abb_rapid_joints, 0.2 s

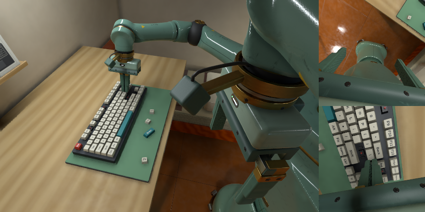R joints 120 66 -89 89 -116 110 -84, 606 -394 53, 6 16 -99, 95 -30 1, 3. L joints 158 25 -83 104 -91 130 -140, 411 76 292, 0 0 -100, 0 -100 0, 110. Torso joints 84. Base. Camera 533 227 537, -8 -72 -69, -100 8 3
T_ROB_R: MoveAbsJ [119.9,65.5,-88.6,88.9,-116.2,109.6,-84.1], vmax, fine, tool0;
T_ROB_R: g_MoveTo 3.1;
T_ROB_L: MoveAbsJ [158.2,25.5,-82.8,103.6,-90.6,129.7,-140.3], vmax, fine, tool0;
T_ROB_L: g_MoveTo 110.0;
Set_torso [83.7];
Set_base [0.0,0.0,0.0];

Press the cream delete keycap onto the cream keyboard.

T_ROB_R: MoveAbsJ [121.1,65.4,-88.5,89.5,-116.5,111.1,-83.4], vmax, fine, tool0;
T_ROB_R: g_MoveTo 31.1;
T_ROB_L: MoveAbsJ [158.2,25.5,-82.7,103.6,-90.6,129.7,-140.3], vmax, fine, tool0;
Set_base [0.2,-0.1,0.0];
